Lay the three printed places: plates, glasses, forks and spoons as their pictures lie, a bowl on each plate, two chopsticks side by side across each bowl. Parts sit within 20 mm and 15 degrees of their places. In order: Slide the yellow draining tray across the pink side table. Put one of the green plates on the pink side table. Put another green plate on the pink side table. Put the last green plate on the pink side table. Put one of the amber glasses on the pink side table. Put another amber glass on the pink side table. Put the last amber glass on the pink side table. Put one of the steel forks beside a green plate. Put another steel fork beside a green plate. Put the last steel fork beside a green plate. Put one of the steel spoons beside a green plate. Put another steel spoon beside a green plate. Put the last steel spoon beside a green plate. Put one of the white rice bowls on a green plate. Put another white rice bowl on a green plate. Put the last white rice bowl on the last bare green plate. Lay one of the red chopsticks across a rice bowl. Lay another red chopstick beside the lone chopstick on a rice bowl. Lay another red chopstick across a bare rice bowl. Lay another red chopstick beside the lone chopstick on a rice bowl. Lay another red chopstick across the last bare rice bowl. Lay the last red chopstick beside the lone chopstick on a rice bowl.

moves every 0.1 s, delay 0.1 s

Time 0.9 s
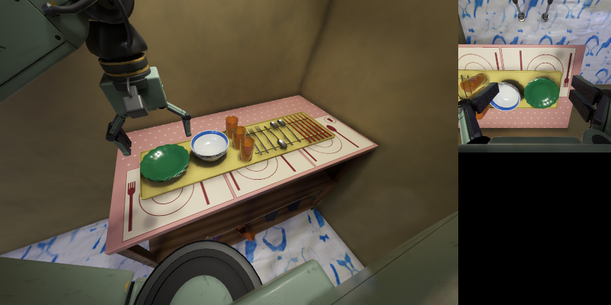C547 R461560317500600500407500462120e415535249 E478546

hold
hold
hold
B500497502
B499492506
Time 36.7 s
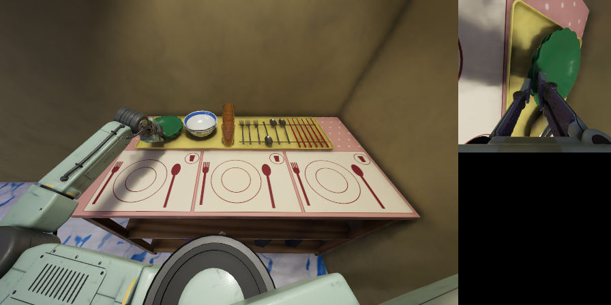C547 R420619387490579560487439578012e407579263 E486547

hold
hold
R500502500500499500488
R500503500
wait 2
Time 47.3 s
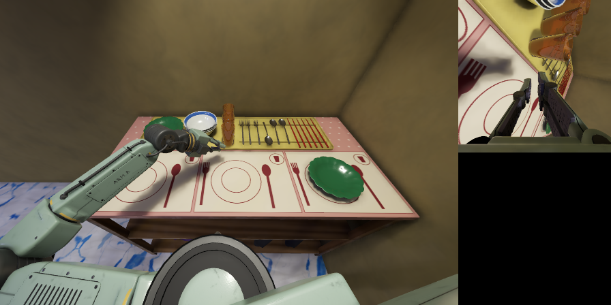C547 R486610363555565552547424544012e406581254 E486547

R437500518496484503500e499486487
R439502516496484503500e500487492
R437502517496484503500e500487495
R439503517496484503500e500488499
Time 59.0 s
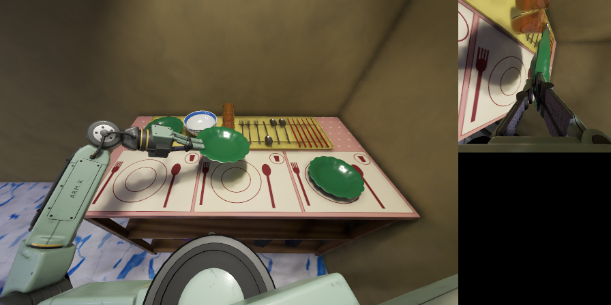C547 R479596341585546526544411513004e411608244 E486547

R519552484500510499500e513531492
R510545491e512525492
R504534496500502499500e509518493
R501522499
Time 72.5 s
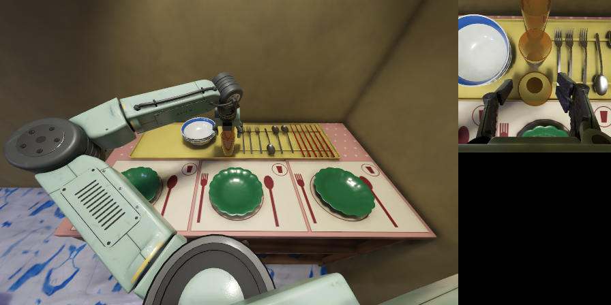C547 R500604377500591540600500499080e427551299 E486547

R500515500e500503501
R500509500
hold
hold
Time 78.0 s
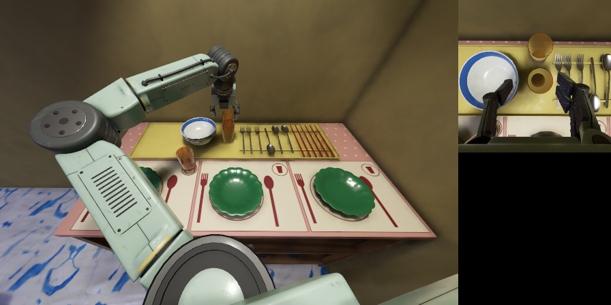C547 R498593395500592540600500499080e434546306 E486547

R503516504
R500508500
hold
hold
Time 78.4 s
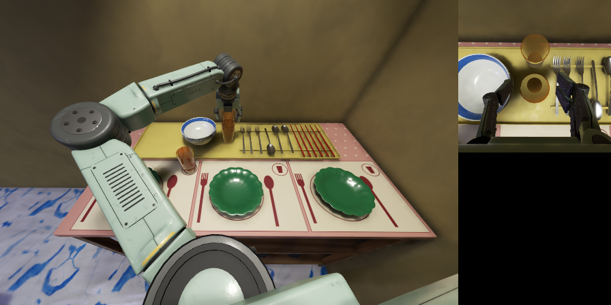C547 R500598398500591540600500499080e436549310 E486547

hold
R499507499
R499514499
R500519499
R500520499e498506501
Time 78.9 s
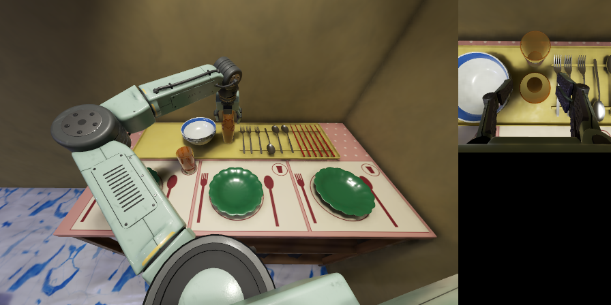C547 R500601397500591540600500499080e436551310 E486547

R500519500e499504501
R500516500
R500509500
R499502500
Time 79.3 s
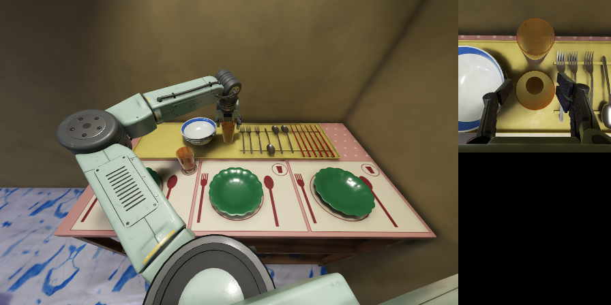C547 R500609397500591540600500499080e435554310 E486547

hold
R500500500
R500500500500500500476
hold
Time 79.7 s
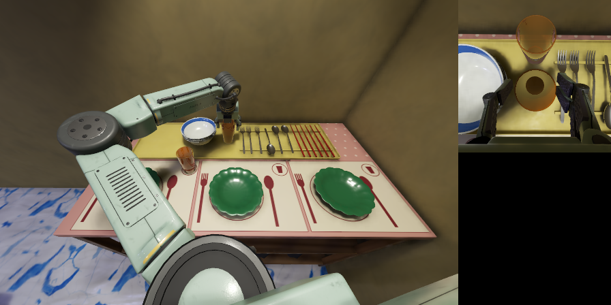C547 R500610397500591541600500499080e435554310 E486547

hold
hold
hold
hold
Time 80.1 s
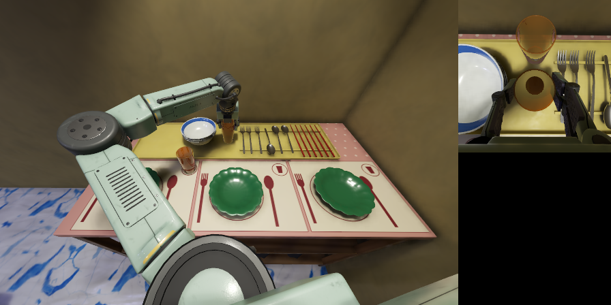C547 R500610397500591541600500499062e435554310 E486547

R500499500
R500491500500500500491
R501482500
R505475496
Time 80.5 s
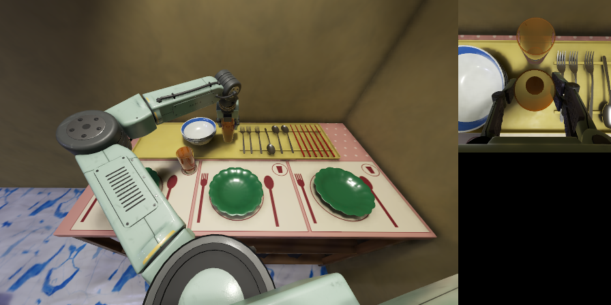C547 R500606397500591541600500499062e435553310 E486547

R513474490
R527480478
R541487467e510497508
R549492461
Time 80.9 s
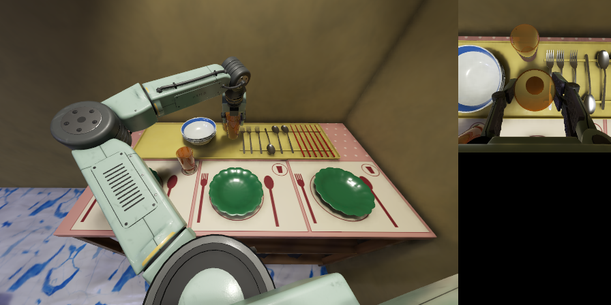C547 R508598390500591541600500500062e437549310 E486547

R549496461
R550499460e522501519
R550501459e525505522
R550503460
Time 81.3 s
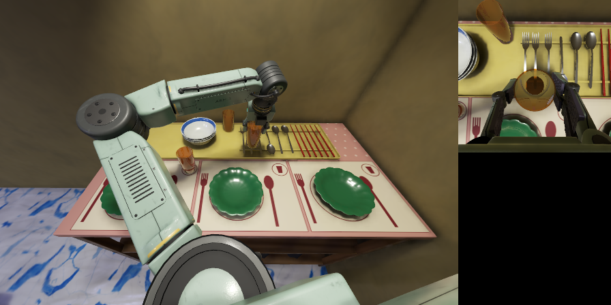C547 R530596373500591541600500500062e444548316 E486547

R548506461
R547513462
R542521466e537498517
R528524478e526501512
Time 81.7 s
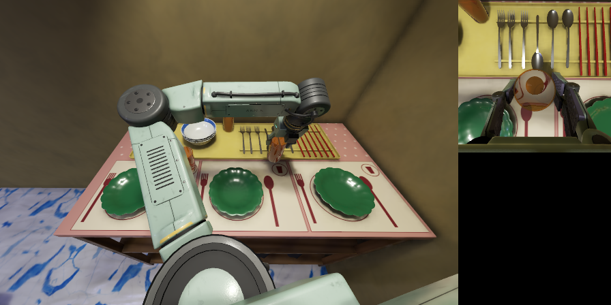C547 R550601356500591541600500500062e458548325 E486547

R513522489
R504518496
R501513499
R500506500
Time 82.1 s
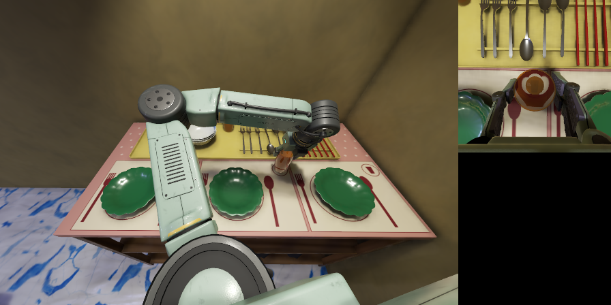C547 R556610352500591541600500500062e466549328 E486547

hold
hold
R500500500500500501518
hold
R500500500500500500500
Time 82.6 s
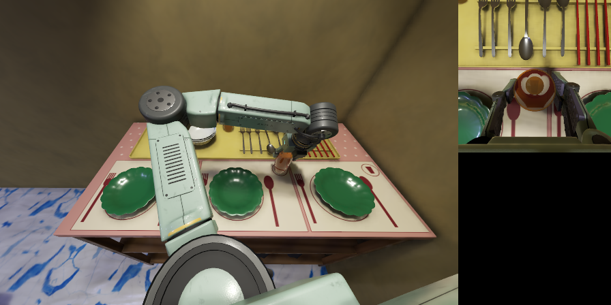C547 R556611352500591541600500499062e466550329 E486547

hold
hold
hold
R500494500
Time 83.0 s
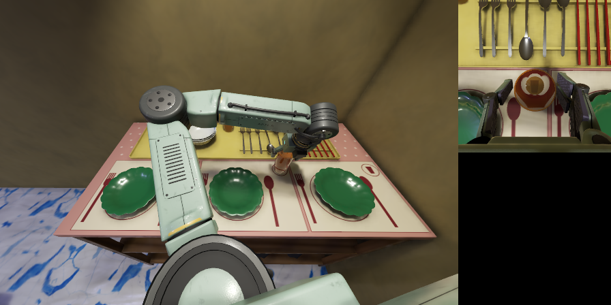C547 R556611352500591541600500499080e466550329 E486547

R500483500
R500471500
R500464500e500483493
R495469506
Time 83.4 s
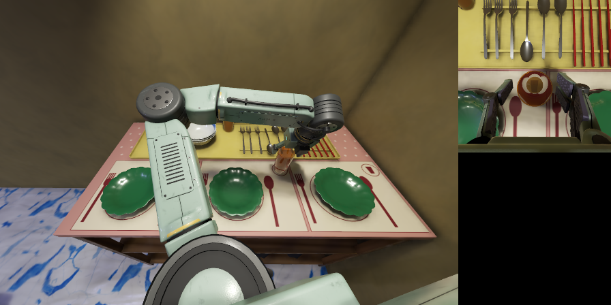C547 R556604352500591541600500499080e465548328 E486547

R485481517
R474491531
R465496542e472508490
R460498548e472509489
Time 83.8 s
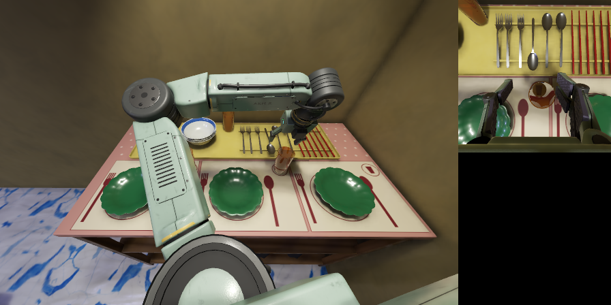C547 R550594359500591541600500499080e460545325 E486547

R458500550e475511490
R457500551e479512492
R457500551e484511494
R459500549e488511496
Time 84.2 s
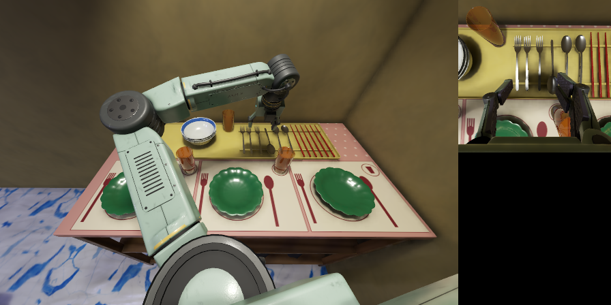C547 R532594380500592540600500499080e450550321 E486547

R457501550e492510498
R458500549e496508500
R459500549e500507502
R463502544
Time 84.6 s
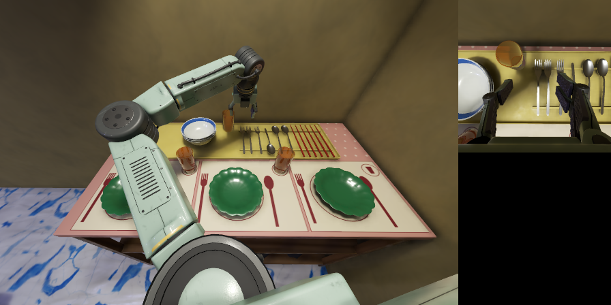C547 R511594405500592540600500499080e446555320 E486547

R470503537
R481506524
R493511510
R500511502
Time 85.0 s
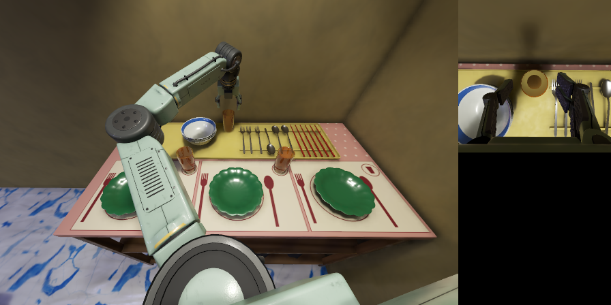C547 R500595418500592540600500499080e448558322 E486547

hold
R501501500
hold
hold
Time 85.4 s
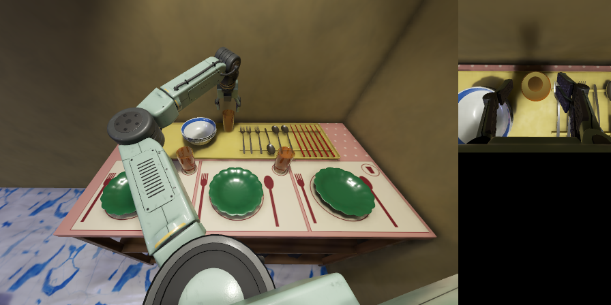C547 R500598418500591541600500499080e447560322 E486547

R501507501
R502514502
R502519502e499507501
R501520501e498506500
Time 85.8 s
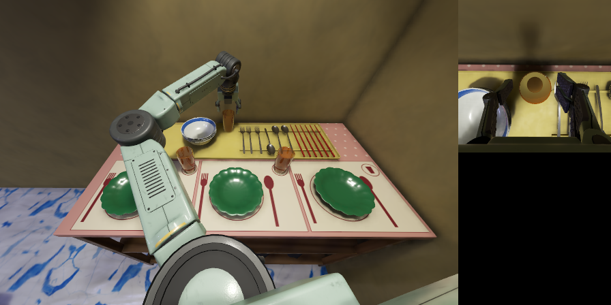C547 R501602419500591540600500499080e448561323 E486547

R500518500
R499515500
R500509500
hold
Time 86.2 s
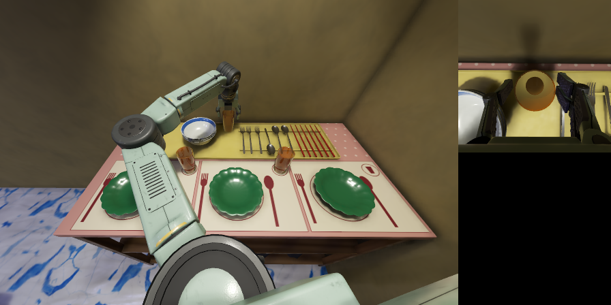C547 R501610419500591541600500499080e447564323 E486547

hold
hold
R500500500500500500476
hold
hold
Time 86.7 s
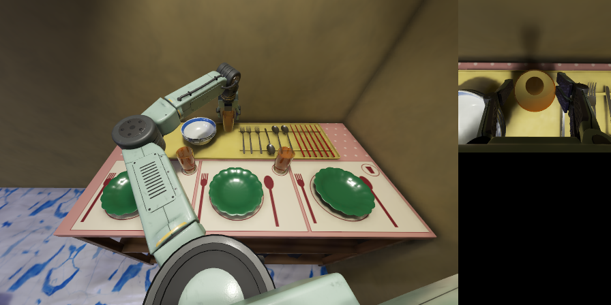C547 R501610419500591541600500499073e446565323 E486547

hold
hold
hold
R500495500
